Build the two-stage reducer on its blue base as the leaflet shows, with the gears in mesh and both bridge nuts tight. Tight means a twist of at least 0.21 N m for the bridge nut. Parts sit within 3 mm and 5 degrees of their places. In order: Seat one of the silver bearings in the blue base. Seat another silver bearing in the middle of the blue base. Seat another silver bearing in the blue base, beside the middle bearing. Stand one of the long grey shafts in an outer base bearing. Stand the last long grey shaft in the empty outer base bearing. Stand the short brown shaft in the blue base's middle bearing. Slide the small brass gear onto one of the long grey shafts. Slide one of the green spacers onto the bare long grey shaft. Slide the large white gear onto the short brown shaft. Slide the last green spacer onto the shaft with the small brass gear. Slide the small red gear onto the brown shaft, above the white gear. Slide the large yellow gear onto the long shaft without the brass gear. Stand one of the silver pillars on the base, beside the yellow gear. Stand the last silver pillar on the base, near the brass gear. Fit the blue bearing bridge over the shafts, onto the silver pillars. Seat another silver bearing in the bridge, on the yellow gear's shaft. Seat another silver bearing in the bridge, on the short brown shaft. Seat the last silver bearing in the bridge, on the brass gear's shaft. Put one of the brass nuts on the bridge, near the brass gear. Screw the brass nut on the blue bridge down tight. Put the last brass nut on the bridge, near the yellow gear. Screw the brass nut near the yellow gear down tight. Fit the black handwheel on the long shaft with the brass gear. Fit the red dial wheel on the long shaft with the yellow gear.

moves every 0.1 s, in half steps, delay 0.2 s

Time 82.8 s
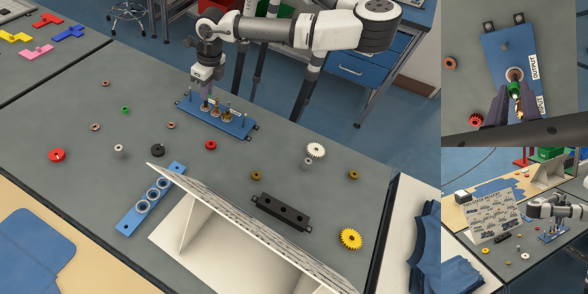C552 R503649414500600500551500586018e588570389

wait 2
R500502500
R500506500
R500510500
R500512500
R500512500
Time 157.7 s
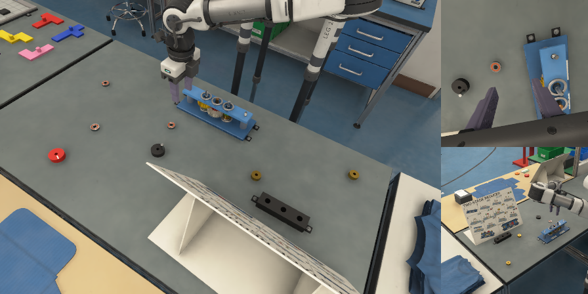C552 R482639401500600500551500586052e570552389

R378530470500500502500
R380534470
R380536470
R380538470
R383540471
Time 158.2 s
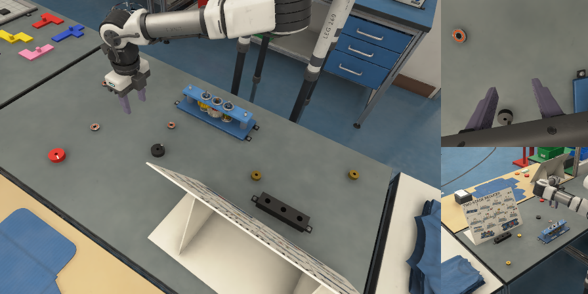C552 R449646393500600501551499586052e539563387

R389540470
R417542478
R456546487
R486534493
R499516494
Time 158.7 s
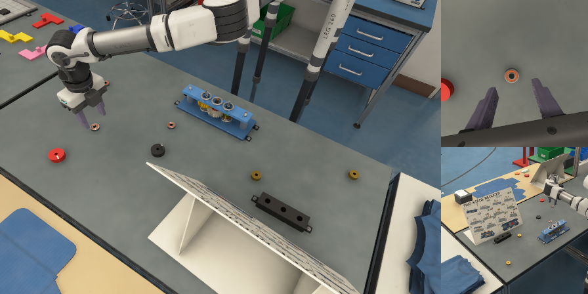C552 R422656387500600501551499586052e510576398

hold
hold
R500500500500500500486
R498502502
R499506504
R499510504
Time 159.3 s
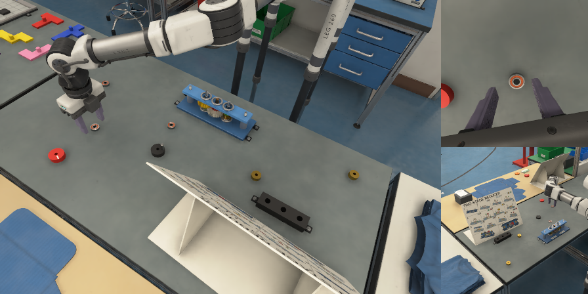C552 R421660387500600501551500586052e508579399

R499510506498500500500
R499510506
R498510502
R500512500
R500514500
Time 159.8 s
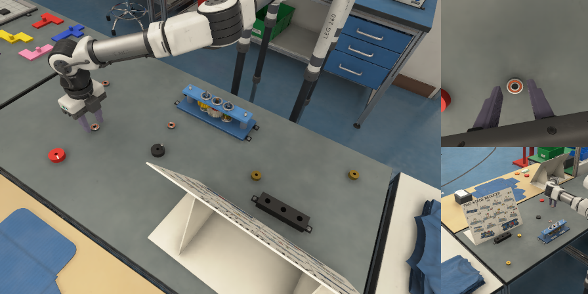C552 R421662388500600500551500586038e508580399

R500512500
R500510500
R500510500
R500500500
hold
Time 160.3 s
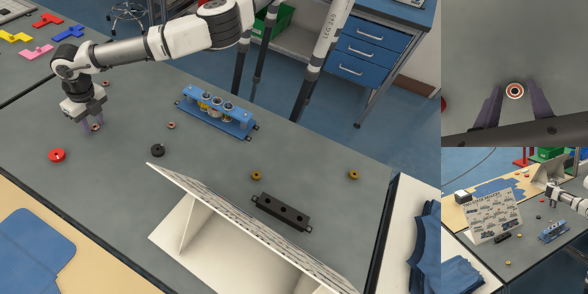C552 R421665388500600500551500586038e507582400

hold
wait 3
R500500500500500500462
R500496500
R500492500
hold
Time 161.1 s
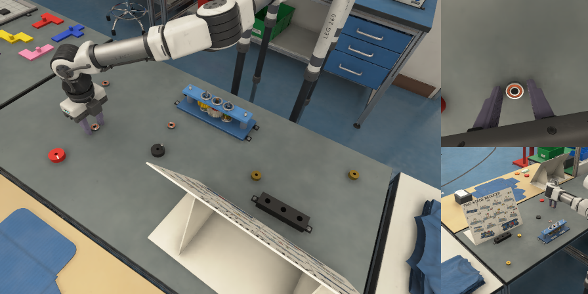C552 R421665388500600500551500586038e507582400

hold
hold
R504476501
R517452504
R553442517
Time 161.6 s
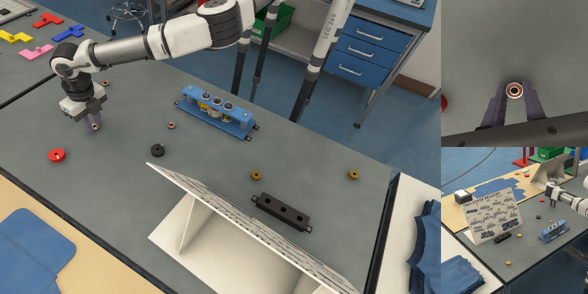C552 R421664388500600500551500586025e507581400

R589446529
R608450535
R615454537
R617458537
R619460537
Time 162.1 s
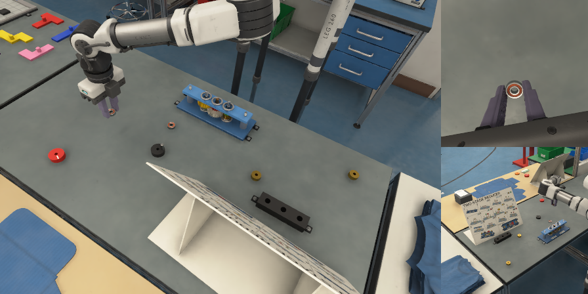C552 R438650393499600499551502586025e525568391

R619462536
R620470538
R621478538
R623486538
R621492538
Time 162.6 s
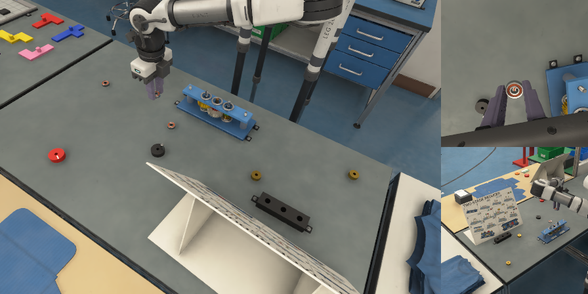C552 R466641402499600499551501586025e555555387

R615500537502498498500e605500519
R587506529e587524513
R553510517e555526508
R525508509
hold
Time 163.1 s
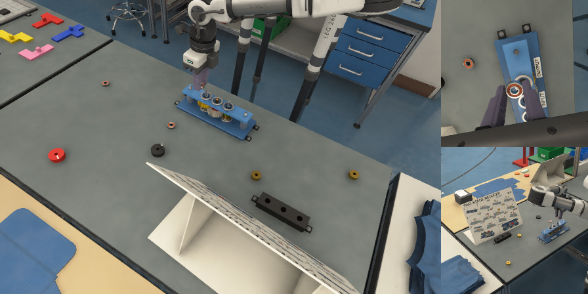C552 R500639413500600499550501586025e583552391

hold
hold
R501502494
R502504491
R503504493
